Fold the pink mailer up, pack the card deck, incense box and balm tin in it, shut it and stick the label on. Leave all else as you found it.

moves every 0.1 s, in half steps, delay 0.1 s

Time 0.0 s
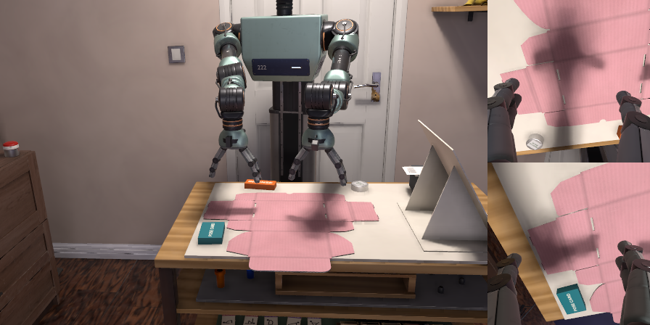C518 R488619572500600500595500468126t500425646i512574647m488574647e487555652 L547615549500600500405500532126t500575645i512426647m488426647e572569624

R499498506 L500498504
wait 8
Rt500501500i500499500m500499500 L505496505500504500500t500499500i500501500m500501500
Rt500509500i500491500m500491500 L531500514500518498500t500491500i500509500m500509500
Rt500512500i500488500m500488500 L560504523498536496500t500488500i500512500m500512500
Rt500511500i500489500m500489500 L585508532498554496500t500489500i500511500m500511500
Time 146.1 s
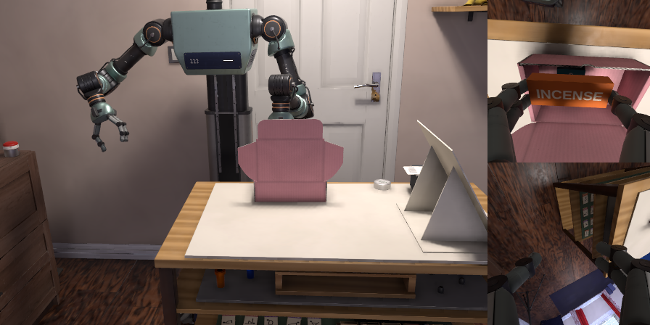C518 R378608637535588467589458482074t500454646i512545647m488545647e349567735 L526616609498599484600501490099t500559646i512443647m488443647e552593685

L508514485
L516532470
L515548472
L510556483
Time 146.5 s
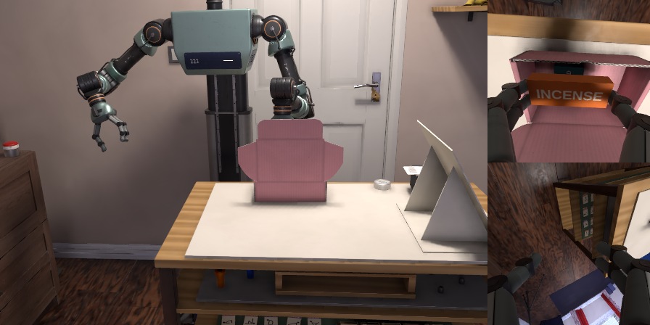C518 R379608637535588467589458482074t500454646i512545647m488545647e349567735 L527618606498599485600501490099t500559646i512443647m488443647e552592684

L504556497
L502548502
L500538504
L500526502
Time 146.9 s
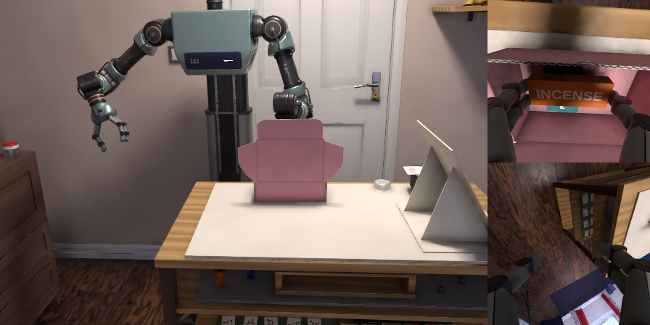C518 R379608637535588467589458482074t500454646i512545647m488545647e349567735 L529631603498599485600501490099t500559646i512443647m488443647e551593686

L502514502
hold
hold
hold
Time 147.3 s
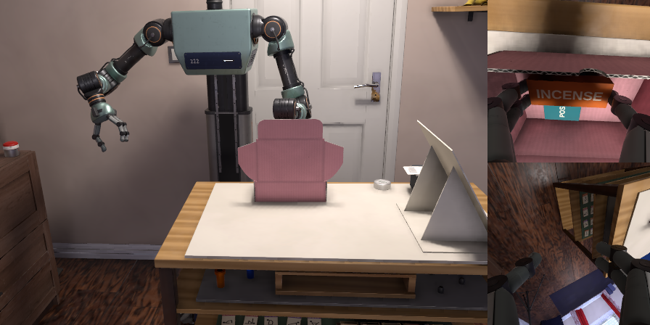C518 R379608637535588467589458482074t500454646i512545647m488545647e349567735 L529635603498599485600501490099t500559646i512443647m488443647e550594688

hold
Lt500492501i500507501m500506501
Lt500497500i500502500m500502500
Lt500501500i500499500m500499500
Lt500502500i500498500m500498500
Lt500503500i500497500m500497500
Lt500504500i500496500m500496500
Lt500505500i500494500m500495500
Lt500503500
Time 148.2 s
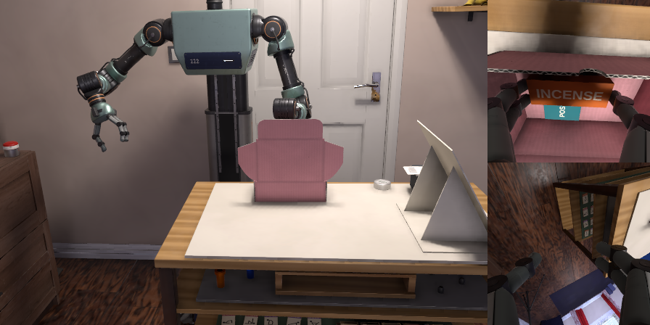C518 R379608637535588467589458482074t500454646i512545647m488545647e349567735 L529635603498599485600501490105t500563646i512440647m488440647e550594688

Lm500497500
hold
L502498500
L502488500
L502476502
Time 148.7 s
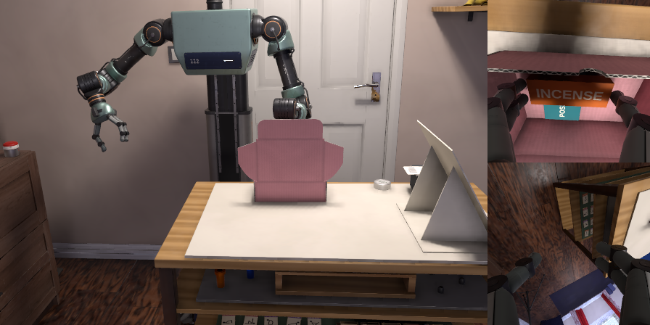C518 R379608637535588467589458482074t500454646i512545647m488545647e349567735 L529635603498599485600501490114t500566646i512435647m488435647e550594688

L502460502
L502448502
L500436500
L500434500
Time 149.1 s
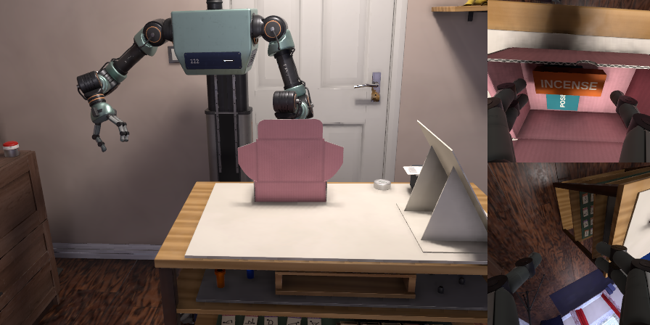C518 R379608637535588467589458482074t500454646i512545647m488545647e349567735 L529627603498599484600501490114t500567646i512435647m488435647e552593686

L502456502
L502484502
hold
hold
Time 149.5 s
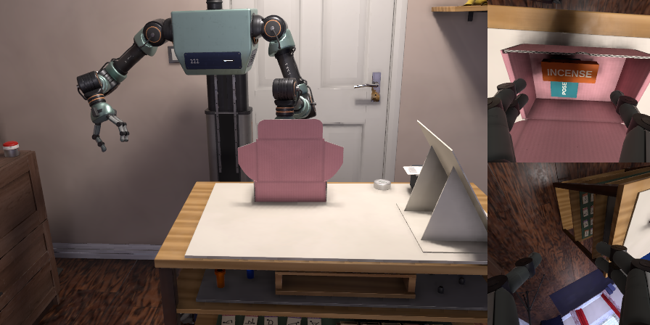C518 R379608637535588467589458482074t500454646i512545647m488545647e349567735 L529619603498599484600501490114t500567646i512435647m488435647e553592682

L528496503500490500500t500495500i500504500m500503500
L560494505500478500500t500487500i500511500m500511500
L590494505500470500500i500511500
L606494505500464502500t500491500i500509500m500510500
